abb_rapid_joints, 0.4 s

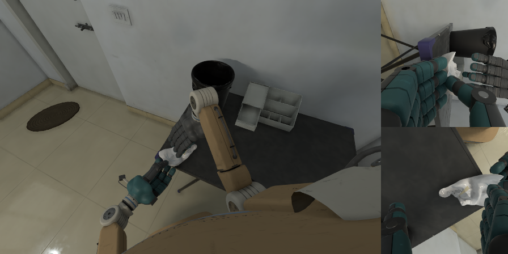R joints 11 -5 106 -2 -109 -93, 457 -181 848, 12 6 -99, -10 99 5, 156, tips 0 -97 181, 43 93 184, 14 93 184, -14 93 184, -43 93 184. L joints -12 -8 75 89 -56 63, 406 -17 771, 56 -81 -17, 9 -14 99, 0, tips 0 14 180, 43 -5 184, 14 -5 184, -14 -5 184, -43 -5 184. Torso joints 599. Camera 86 -26 1488, 55 -20 -81, -35 -94 0
T_ROB_R: MoveAbsJ [10.6,-5.0,105.8,-1.8,-108.5,-92.5], vmax, fine, tool0;
T_ROB_R: g_MoveTo 156.4;
T_ROB_R: Set_thumb [0.0,-96.5,180.6];
T_ROB_R: Set_index [42.7,93.3,183.9];
T_ROB_R: Set_middle [14.2,93.3,183.9];
T_ROB_R: Set_ring [-14.2,93.3,183.9];
T_ROB_R: Set_little [-42.7,93.3,183.9];
T_ROB_L: MoveAbsJ [-12.3,-7.8,74.8,89.0,-56.1,63.3], vmax, fine, tool0;
T_ROB_L: g_MoveTo 0.0;
T_ROB_L: Set_thumb [0.0,13.9,180.4];
T_ROB_L: Set_index [42.7,-5.2,183.9];
T_ROB_L: Set_middle [14.2,-5.2,183.9];
T_ROB_L: Set_ring [-14.2,-5.3,184.0];
T_ROB_L: Set_little [-42.7,-5.2,183.9];
Set_torso [598.9];

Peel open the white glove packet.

T_ROB_R: MoveAbsJ [10.7,-6.3,102.8,-4.2,-106.4,-99.4], vmax, fine, tool0;
T_ROB_R: Set_thumb [0.0,-96.9,181.1];
T_ROB_R: Set_index [42.7,93.7,184.0];
T_ROB_R: Set_middle [14.2,93.7,184.0];
T_ROB_R: Set_ring [-14.2,93.7,184.0];
T_ROB_R: Set_little [-42.7,93.7,184.0];
T_ROB_L: Set_thumb [0.0,-14.0,165.6];
T_ROB_L: Set_index [42.7,6.9,178.2];
T_ROB_L: Set_middle [14.2,6.9,178.2];
T_ROB_L: Set_ring [-14.2,7.9,178.3];
T_ROB_L: Set_little [-42.7,6.9,178.2];
